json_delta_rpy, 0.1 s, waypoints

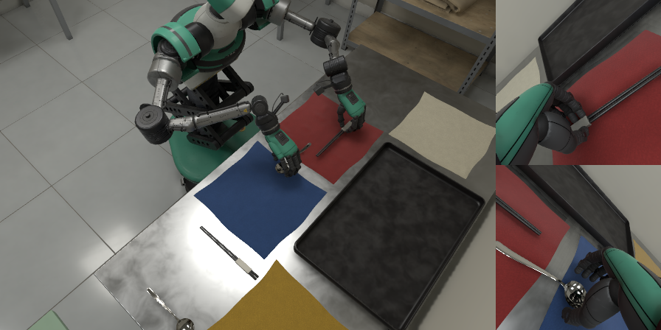R 627 -219 29, 6 -7 -100, 100 1 6, 58, tips 15 10 124, 21 83 126, 4 83 125, -13 84 122, -27 86 109. L 681 47 28, 0 -2 -100, -100 5 0, 13, tips 16 -34 123, 21 -62 125, 4 -63 125, -12 -61 122, -28 -61 109. Base. Camera 1022 -824 1042, -39 42 -82, 73 68 0

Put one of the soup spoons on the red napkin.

{"right": {"position": {"x": -0.5, "y": 0.2, "z": -8.5}, "rotation": {"roll": -0.3, "pitch": 0.3, "yaw": 0.0}, "thumb": {"thumb_x": 0.1, "thumb_y": 0.7, "thumb_z": 0.0}, "index": {"index_x": 0.0, "index_y": 0.2, "index_z": 0.0}, "middle": {"middle_x": 0.0, "middle_y": -0.5, "middle_z": 0.0}, "ring": {"ring_x": 0.0, "ring_y": -0.4, "ring_z": 0.0}, "little": {"little_x": 0.3, "little_y": 0.1, "little_z": 0.0}}, "left": {"position": {"x": -0.5, "y": -0.8, "z": -8.3}, "grip": 0.00, "thumb": {"thumb_x": 0.0, "thumb_y": -6.9, "thumb_z": -2.1}, "index": {"index_x": -0.2, "index_y": 4.7, "index_z": -1.3}, "middle": {"middle_x": 0.0, "middle_y": 0.9, "middle_z": -0.5}, "ring": {"ring_x": 0.2, "ring_y": 1.0, "ring_z": -0.5}, "little": {"little_x": 0.2, "little_y": -1.3, "little_z": 0.0}}, "base": {"forward": -0.2, "left": -0.3, "turn_left": 0.0}}
